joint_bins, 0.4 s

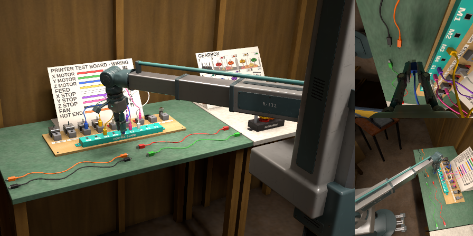R joints -30 86 191 188 -8 -91 109, 768 386 908, -2 -16 -99, 98 20 -5, 15. Torso joints 708. Base. Camera -798 1046 1691, 79 -47 -40, -49 -87 4

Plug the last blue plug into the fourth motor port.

130 124 158 158 108 123 151 0 128 128 128 128
